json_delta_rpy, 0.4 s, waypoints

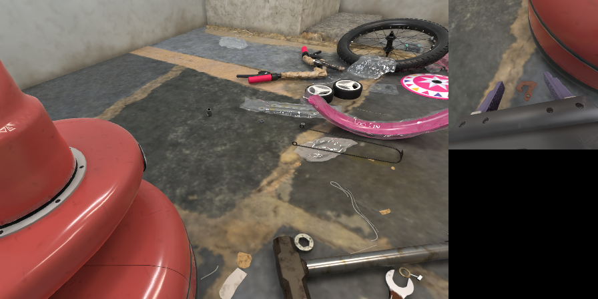R 109 301 63, 42 -45 -79, -74 -67 0, 82. Camera 87 -365 523, 54 55 -63, 66 -74 -8

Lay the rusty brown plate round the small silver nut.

{"arm": {"position": {"x": -0.2, "y": 0.3, "z": -12.1}, "grip": 0.69}}
